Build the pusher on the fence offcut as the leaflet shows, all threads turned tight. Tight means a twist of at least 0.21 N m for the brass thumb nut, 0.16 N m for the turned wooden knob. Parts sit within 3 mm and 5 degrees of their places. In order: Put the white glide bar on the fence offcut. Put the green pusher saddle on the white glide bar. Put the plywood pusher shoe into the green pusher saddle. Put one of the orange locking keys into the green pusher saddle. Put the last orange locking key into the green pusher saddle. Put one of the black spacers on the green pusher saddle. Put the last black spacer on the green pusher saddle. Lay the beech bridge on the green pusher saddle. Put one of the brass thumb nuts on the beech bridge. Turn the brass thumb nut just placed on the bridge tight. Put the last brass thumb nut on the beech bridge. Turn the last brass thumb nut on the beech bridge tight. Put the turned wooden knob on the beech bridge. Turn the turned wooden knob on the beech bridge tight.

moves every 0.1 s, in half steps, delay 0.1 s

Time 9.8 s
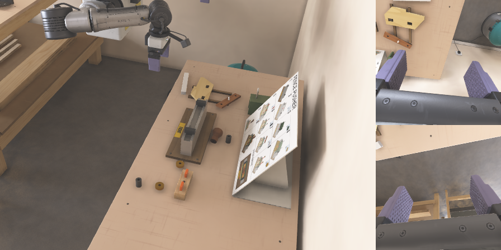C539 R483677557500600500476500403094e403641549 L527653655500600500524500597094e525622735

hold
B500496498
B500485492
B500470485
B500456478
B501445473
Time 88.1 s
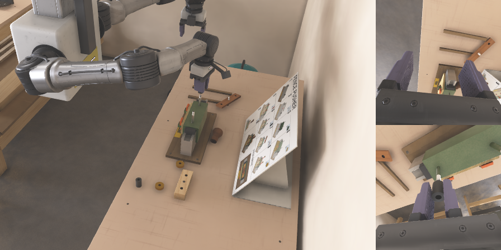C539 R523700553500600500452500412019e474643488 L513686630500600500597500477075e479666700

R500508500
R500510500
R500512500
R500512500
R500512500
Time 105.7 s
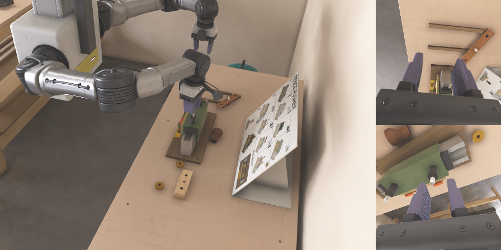C539 R513700523500600500452500412030e462644463 L527699620500600497594499466046e487671692

R440452417e424476431 L574572444493524499500
R433470411e415488426 L574572446493524499500
R432480410 L573572446493524499500
R431486408 L571574447494522501500
R431490408 L566572451496520500500e528526435
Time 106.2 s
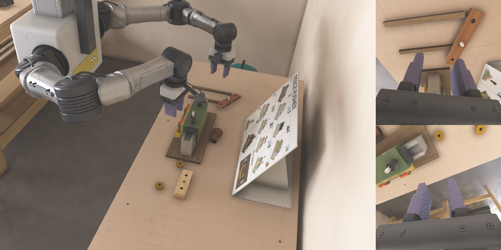C539 R495689499500600500452500412030e437640442 L548720605498600491584497446046e499682673

R432492410 L556564458496516500500
R436492413 L543554468497512497500
R443492425 L525540482497506499500
R453492438 L512524493
R467490455e449508483 L505508498499502498500
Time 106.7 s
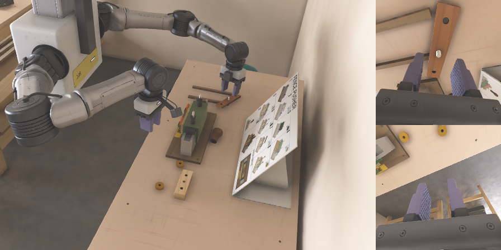C539 R480687478500600500452500412030e415647429 L557732598497599488579495438046e502687663

R478492470
R489494485 L501500502500500500500
hold
hold
L500498500
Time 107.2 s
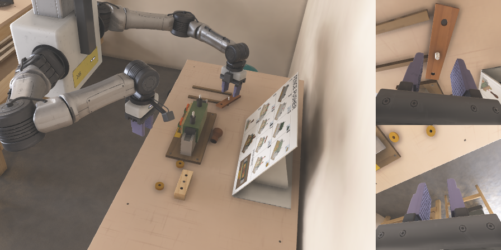C539 R477686474500600500452500412030e410647428 L557733598497599488578495438046e502687662

hold
hold
L499508498
L497516499
L495528498
L496534495
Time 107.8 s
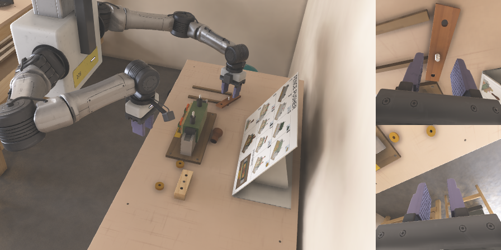C539 R477686474500600500452500412030e410647428 L557735597497599488578495438046e502688662

L498534495
L498528496
L499520498
L499514498
L500506500
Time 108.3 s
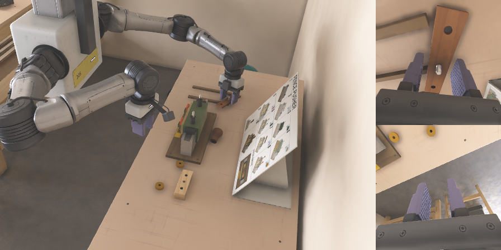C539 R477686474500600500452500412030e410647428 L556742596497599488578495438046e502692662

hold
hold
L500500500500500500460
L502500499500500500460
L502500499500500500460
hold
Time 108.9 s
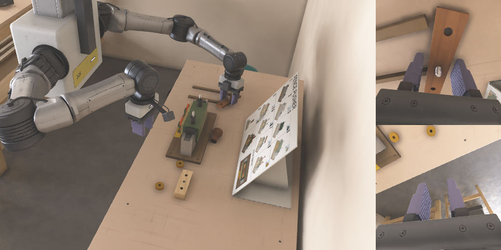C539 R477686474500600500452500412030e410647428 L556742596497599488578495438040e502692661

L500500500500500500460
hold
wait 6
L500488500
L497472499
L495442493499496498500
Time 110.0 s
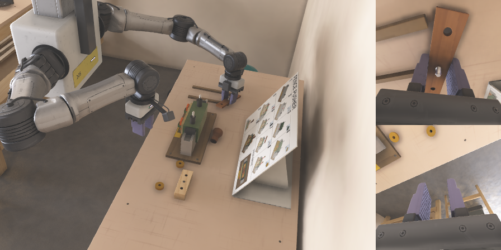C539 R477686474500600500452500412030e410647428 L556741596497599488578495438031e502691662

L492416486502492499500e506458504
L484402472503490501500e513450490
L473406457504488500500e514454481
L461416441504484500500e515462469
L454428430504482500500e514466463
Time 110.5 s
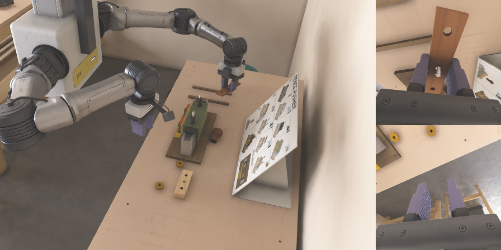C539 R477686474500600500452500412030e410647428 L552719590499600490583495445031e505680659

L449440424504482500500
L447446418506482499500
L444456413506480499500
L441464410504480500500
L441474410504482500500
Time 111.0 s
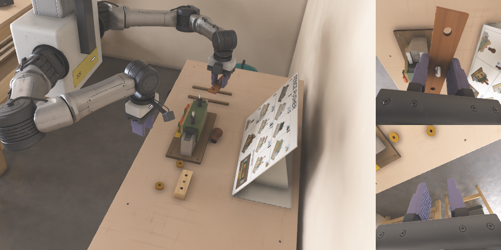C539 R477686474500600500452500412030e410647428 L538705569501600495592497460031e509674644

L439480411505482502500e508480422
L441488410505484502500
L443494414504486500500
L451502428503490501500
L463510446500492500500
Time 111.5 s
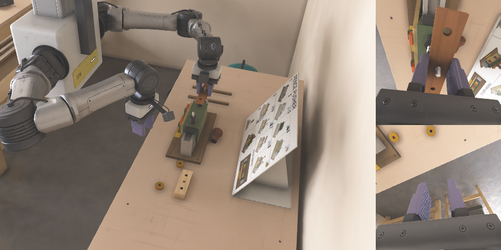C539 R477686474500600500452500412030e410648428 L524701548500600500596499472031e509671627

L480512469500496500500
L493510488500498500500
hold
L500502500
hold
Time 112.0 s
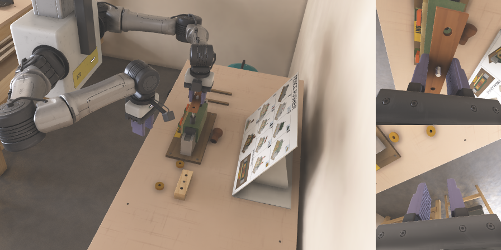C539 R477686474500600500452500412030e410648428 L519703540500600500597500476031e509672620

hold
L500502500
L500506500
L499510498
L499510498
L499510498
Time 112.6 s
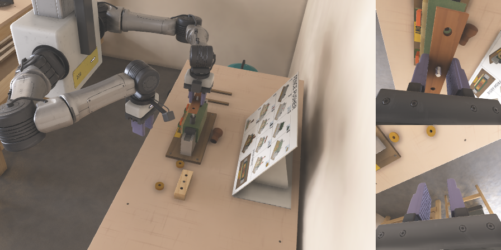C539 R477686474500600500452500412030e410648428 L519705540500600500597500476031e509673620

L500510500
L500510500
L501510502
L500510500
L500510500
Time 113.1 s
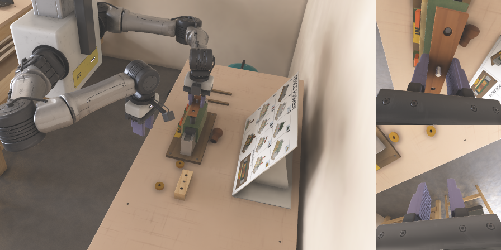C539 R477686474500600500452500412030e410648428 L519707540500600500597500476031e509675620

L500510500
L500510500
L500510500
L500510500
L500510500
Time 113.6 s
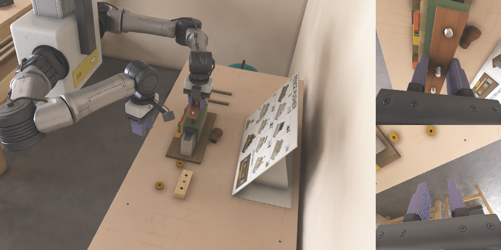C539 R477686474500600500452500412030e410648428 L519710540500600500597500476031e509676620

L500510500
hold
L500504500
hold
hold
L500500500
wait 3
L500500500500500500511
hold
hold
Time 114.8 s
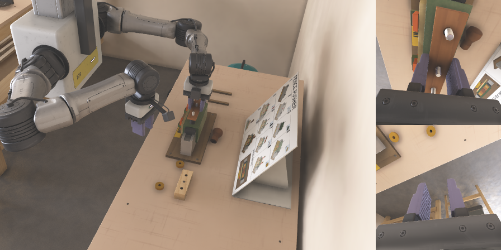C539 R477686474500600500452500412030e410648428 L519711540500600500597500476031e509677620

hold
hold
hold
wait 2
R510516507500506500514 L500490500
R520534515501516502500 L501480502
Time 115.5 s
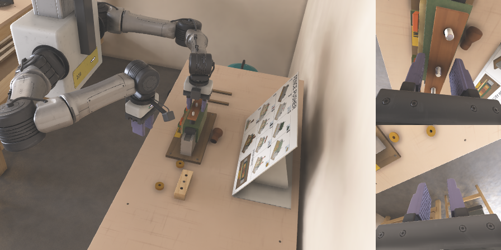C539 R477686474500600500452500412030e411648428 L519711540500600500597500476042e509676620

R533556525504532505500 L501468508
R543570534505546507500 L501462522
R547578538508556508500 L497460554e506466550
R547576538510560509500 L496462585e504458583
R545572537511564506500 L493466604e499466598
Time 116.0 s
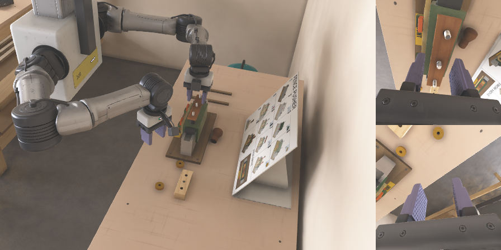C539 R487702482495600505424500436044e425650432 L519702547501600500597499476042e510669630

R542572536511564506500e547518517 L493472608e490482602
R541570534512564503500e542520516 L491476609
R545570533512564503500e540524515 L493478610e480478609
R545572533512562501500e538530516 L493480610e473466608
R543572534511558500500e538532516 L494480612
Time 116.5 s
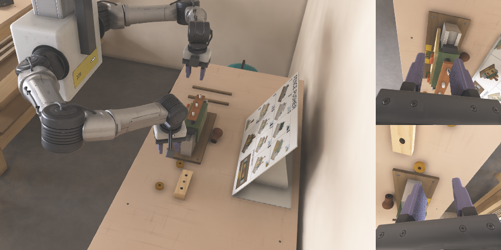C539 R498721491497598518401499488044e436657436 L517696575501600500597499476042e505663658

R536568528510548498500e530532513 L492482611
R529560522508538499500e528528514 L491482609
R519544514505524498500 L493482608
R511526506504514498500 L493480610
L493482608
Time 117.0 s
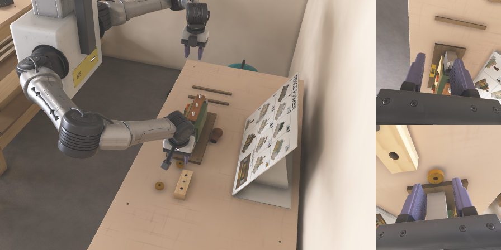C539 R506735497505597525402500521044e442662439 L515691601501600500597499476042e496662678

L494482601
R500500500 L495484587
R500500500 L495486572
L496490552
L498492536
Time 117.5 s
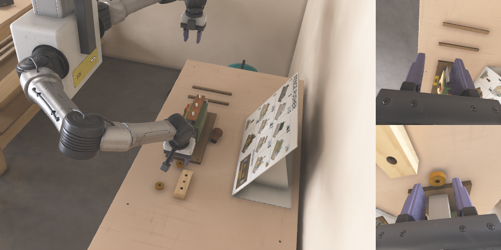C539 R506737497506597525403500524044e442663439 L513686627501600500597499476042e480664699

L500496520
hold
hold
hold
R501508502
R504518505
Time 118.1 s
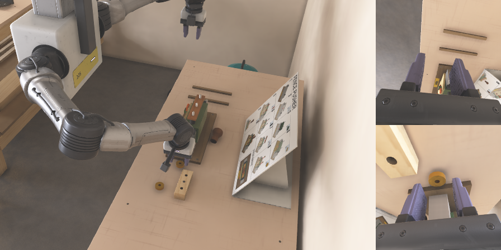C539 R506737497506597525403500523044e442663439 L513686630500600500597500476042e478664700

R503526507
R503528507
R502524505
R501516502
R501508502
